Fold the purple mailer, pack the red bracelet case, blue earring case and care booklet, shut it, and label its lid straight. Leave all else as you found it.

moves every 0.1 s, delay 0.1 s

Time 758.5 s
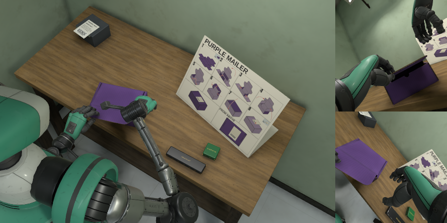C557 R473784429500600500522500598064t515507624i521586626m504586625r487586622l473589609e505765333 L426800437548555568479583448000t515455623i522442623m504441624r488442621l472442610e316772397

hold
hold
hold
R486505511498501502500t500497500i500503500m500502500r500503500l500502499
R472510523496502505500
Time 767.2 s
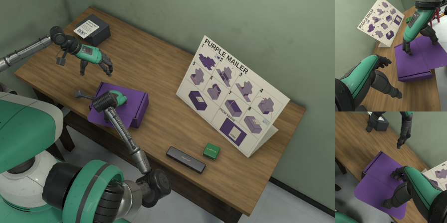C557 R441801447488599496526507596081t516499624i521594626m504595626r487595622l473594607e485789361 L426787482499600499400499502095t515508624i521398625m504398626r487398622l472398604e331748439

L543521510501513501500t500503499i500497499m500496500r500496500l500498499
L539523509501511501500t500502499l500497499
L531526506501509500500m500498500
L516529503501505500500t500501500
L504531501e508508497
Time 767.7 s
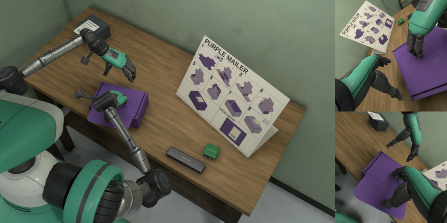C557 R441801447488599496526507596081t516499624i521594626m504595626r487595622l473594607e485789361 L446799486498600499403498524096t515512623i521394624m504394625r487393622l472397603e361750441

L499531500
L499527500
L500515500
Rm500500499
L500500500
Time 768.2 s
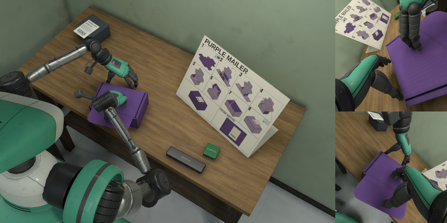C557 R441801447488599496526507596081t516499624i521594626m504595626r487595622l473594607e485789362 L446812486498600500403498524096t515512623i521394624m504394625r487393622l472397603e364755439

hold
hold
L499501497
Rm499500501 L498502494
L498503493
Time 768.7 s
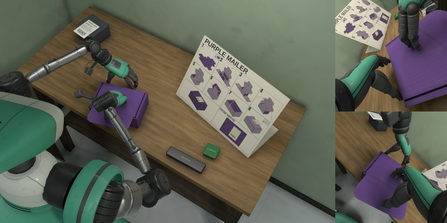C557 R441801447488599496526507596081t516499624i521594626m504595624r487595622l473594607e485789362 L446812485498600500403498524096t515512623i521394624m504394625r487393622l472397603e364755439

L498503494
L499502496
hold
Rm501501500
hold
R500501500501500500500t499499500i500501499m501502500r500501500l499502499 Lt501500500
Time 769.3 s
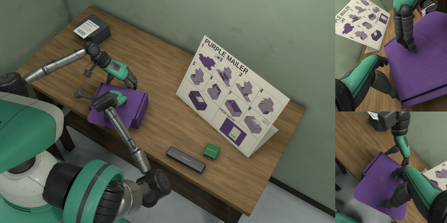C557 R441801447488599496526507596080t516499624i521594626m504594625r487595622l473594607e485789362 L445813483498600500403498523096t514512623i521394624m504394625r487393622l472397603e361756439

R498504498507501498500
R497508497513502496500t500499500i500502500m500503500r500502500l499503499 Lt502500500
R496510496516502495500t500499500
R496510496517502495500
R497511497517501495500m500502501
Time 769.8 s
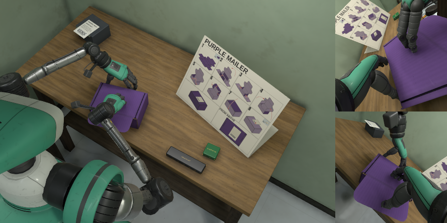C557 R441803446494599516529486595084t514498624i521596625m504597625r487597622l472597606e487792355 L445813483498600500403498524096t515512623i521394624m504394625r487393622l472397603e361756439

R498512498517500495500
R499512499517500495500t503500501
R499512499516500496500
R499509499510500497500m500499500
Rt503500500i500499500m500501499 Lt499500500
